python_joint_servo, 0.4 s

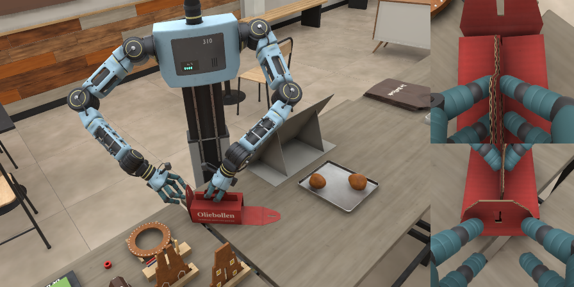R joints 30 60 -73 98 104 -29 20, 397 -151 104, 18 68 -71, 97 -26 -1, 32, tips 18 -24 131, 19 24 131, -19 24 131, -19 -24 131. L joints 46 18 -77 72 78 -58 25, 426 -38 96, -14 -48 -86, -95 31 -2, 0, tips 19 4 128, 19 -10 128, -19 -8 128, -19 8 128. Torso joints 935. Base. Camera 1357 -56 939, -83 5 -55, 12 99 -10
right.servo_j([0.519, 1.049, -1.272, 1.716, 1.818, -0.504, 0.353])
right.gripper.move(0.032)
right.move_thumb(0.018, -0.024, 0.131)
right.move_index(0.019, 0.024, 0.131)
right.move_middle(-0.019, 0.024, 0.131)
right.move_ring(-0.019, -0.024, 0.131)
left.servo_j([0.805, 0.311, -1.351, 1.257, 1.362, -1.020, 0.442])
left.gripper.move(0.000)
left.move_thumb(0.019, 0.004, 0.128)
left.move_index(0.019, -0.010, 0.128)
left.move_middle(-0.019, -0.008, 0.128)
left.move_ring(-0.019, 0.008, 0.128)
torso.move(0.935)
base.move(0.000, 0.000, 0.000)

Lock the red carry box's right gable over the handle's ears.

right.servo_j([0.529, 1.038, -1.278, 1.717, 1.798, -0.503, 0.379])
right.move_index(0.019, 0.024, 0.132)
right.move_ring(-0.019, -0.023, 0.131)
left.servo_j([0.804, 0.310, -1.351, 1.254, 1.362, -1.019, 0.441])
left.move_thumb(0.019, -0.004, 0.124)
left.move_index(0.019, 0.001, 0.123)
left.move_middle(-0.019, -0.005, 0.127)
left.move_ring(-0.019, 0.006, 0.127)
